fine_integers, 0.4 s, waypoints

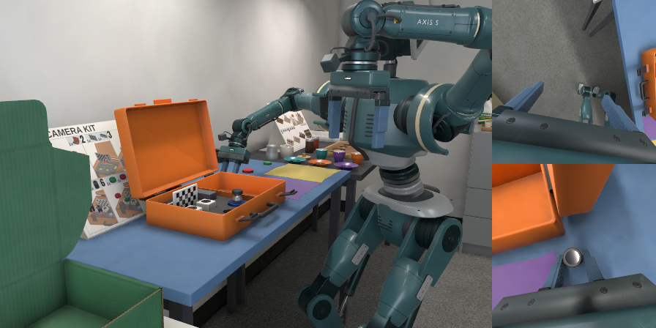R 367 -417 28, 42 25 -87, 53 -85 1, 34. L 461 351 299, 0 0 -100, 0 -100 0, 110. Base. Camera 1009 965 417, -45 -87 -21, -89 46 1
36656,-41731,2834,-28047,-8171,-7384,3353,46114,35148,29887,-31408,15,-12,11000,0,0,0

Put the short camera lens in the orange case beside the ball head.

36255,-41861,4734,-28042,-8182,-7372,2666,46115,35145,29885,-31408,15,-11,11000,15,21,2
